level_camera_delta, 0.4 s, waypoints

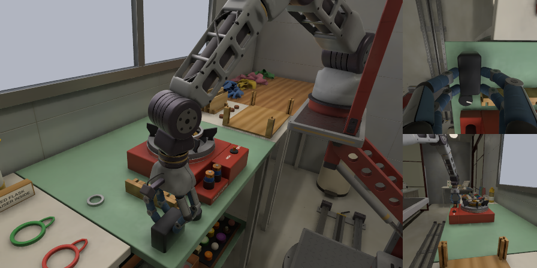R -40 430 455, -1 100 1, -87 -1 49, 36, tips 19 -26 147, 18 26 146, -18 26 146, -18 -26 147. Base. Camera 486, 3 43 90, 100 -6 0

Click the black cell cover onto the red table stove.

R500490500500500500483t500547469i500440450m500440450r500560449 B500500500
